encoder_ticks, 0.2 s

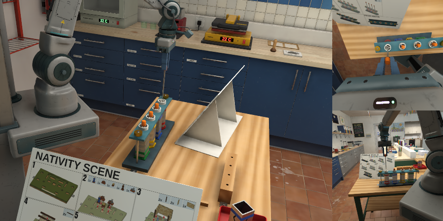R joints -11 13 -25 113 7 56 33, 477 -82 301, 1 0 -100, -77 -64 -1, 14. Torso joints 575. Base. Camera -243 -1072 714, 54 71 -45, 82 -57 8
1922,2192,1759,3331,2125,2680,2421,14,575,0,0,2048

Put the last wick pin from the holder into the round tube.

1924,2203,1763,3348,2133,2654,2416,5,575,0,0,2048
